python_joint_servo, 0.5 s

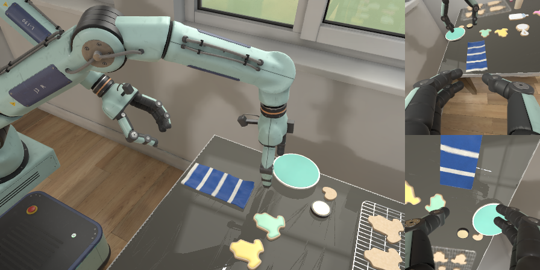R joints 52 35 -8 58 -30 75 -86, 414 -853 862, 4 -12 -99, 99 17 2, 100, tips 0 -62 177, 15 61 179, -15 60 178. L joints -58 62 14 86 -72 9 127, 337 -532 897, 16 -73 -66, -99 -10 -13, 40, tips 0 32 176, 15 -30 178, -15 -30 178. Torso joints 400. Camera -182 -967 1475, 66 36 -66, 49 -87 0
right.servo_j([0.914, 0.617, -0.133, 1.007, -0.516, 1.303, -1.503])
right.gripper.move(0.100)
right.move_thumb(0.000, -0.062, 0.177)
right.move_index(0.015, 0.061, 0.179)
right.move_middle(-0.015, 0.060, 0.178)
left.servo_j([-1.013, 1.088, 0.239, 1.506, -1.255, 0.165, 2.212])
left.gripper.move(0.040)
left.move_thumb(0.000, 0.032, 0.176)
left.move_index(0.015, -0.030, 0.178)
left.move_middle(-0.015, -0.030, 0.178)
torso.move(0.400)

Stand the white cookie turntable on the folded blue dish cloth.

right.servo_j([0.871, 0.812, -0.128, 0.657, -0.581, 1.398, -1.626])
right.gripper.move(0.142)
right.move_thumb(0.000, -0.084, 0.177)
right.move_index(0.015, 0.082, 0.178)
right.move_middle(-0.015, 0.083, 0.178)
left.servo_j([-1.048, 0.926, 0.009, 1.740, -1.143, -0.183, 2.339])
